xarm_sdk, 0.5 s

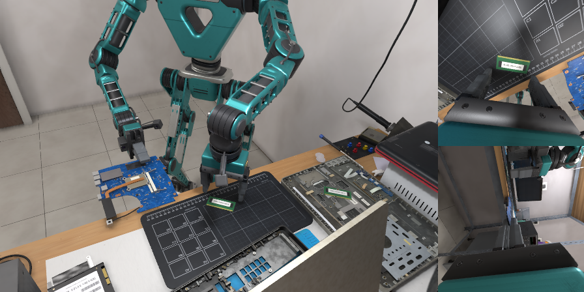R 547 20 758, 69 73 -3, 1 4 100, 4. L 595 267 779, -7 0 -100, 3 -100 0, 80. Camera 1094 399 1319, -75 -23 -62, -31 95 4
right.set_servo_cartesian([546.6, 19.8, 757.5, 91.8, 1.2, 136.6])
right.set_gripper_position(39)
left.set_servo_cartesian([595.0, 266.8, 778.7, 179.9, 3.9, 1.6])
left.set_gripper_position(719)

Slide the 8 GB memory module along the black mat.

right.set_servo_cartesian([546.6, 19.7, 757.6, 92.1, 1.5, 136.5])
right.set_gripper_position(3)
left.set_servo_cartesian([594.3, 266.8, 773.3, 180.0, 4.2, 2.1])
left.set_gripper_position(692)
